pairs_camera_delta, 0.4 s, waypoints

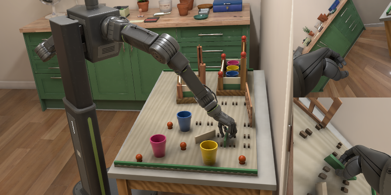R 355 165 1614, 7 93 35, 95 5 -32, 20, tips 13 23 104, 19 55 106, 4 55 106, -8 34 55, -18 33 50. L -329 -294 2417, 8 89 45, -53 42 -74, 16, tips 12 -25 105, 20 -53 106, 5 -54 105, -8 -34 56, -18 -33 50. Base. Camera 910, -10 -90 -43

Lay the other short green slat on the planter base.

R: position x=+0 y=+0 z=+0 grip=-20 thumb thumb_x=+1 thumb_y=+9 thumb_z=+0 index index_x=-1 index_y=-12 index_z=-2 middle middle_x=-1 middle_y=-10 middle_z=-1 ring ring_x=+0 ring_y=+0 ring_z=+0 little little_x=+0 little_y=+0 little_z=+0 | L: position x=+0 y=+0 z=+0 grip=-1 thumb thumb_x=+0 thumb_y=+0 thumb_z=+0 index index_x=+0 index_y=+0 index_z=+0 middle middle_x=-1 middle_y=+0 middle_z=+0 ring ring_x=+0 ring_y=+0 ring_z=+0 little little_x=+0 little_y=+0 little_z=+0 | base forward=+0 left=+0 turn_left=+0.0
